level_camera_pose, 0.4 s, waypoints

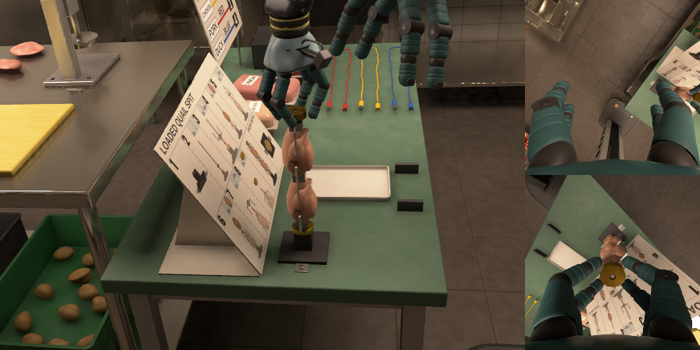R 16 442 893, 0 100 0, -83 0 -56, 26, tips 18 -21 131, 19 21 131, -19 21 131, -19 -21 131. L 111 257 630, -28 94 -20, -43 7 90, 112, tips 19 66 131, 19 -66 131, -19 -66 131, -19 66 131. Base. Camera 729, -5 53 85, 100 9 0
R504610473500600500417500444026t500500500i500500500m500500500r500500500 L528564408472594480457507590112t500500500i500500500m500500500r500500500 B500500500

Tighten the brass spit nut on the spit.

R504610473500600500414500448014t500507500i500493500m500493500r500508500
